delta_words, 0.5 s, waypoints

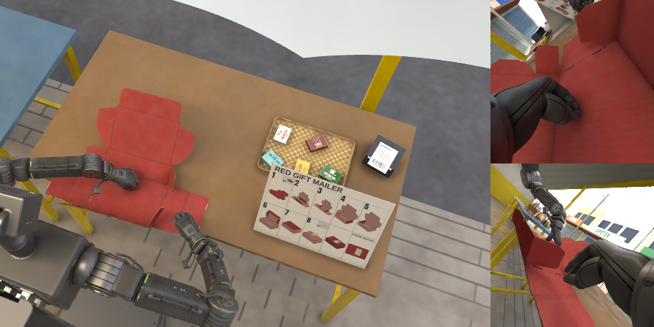R -172 1661 607, -39 76 52, -46 -65 60, 2, tips 12 32 104, 17 46 106, 3 46 106, -11 47 102, -23 49 92. L -365 1718 763, 0 100 0, -99 0 -10, 2, tips 13 -32 104, 18 -46 105, 3 -47 105, -10 -47 102, -23 -49 91. Base. Camera 2533, 4 89 45, 100 -4 0

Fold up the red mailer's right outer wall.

R left 27 down 41 near 45 tipaway 14 cw 7 tipleft 9 close 1t500500500i500501500m499501500r500500500l500500500 L left 1 down 8 tipaway 0 open 1t501501500i500500500m500500500r500499500l500500500 B500500500
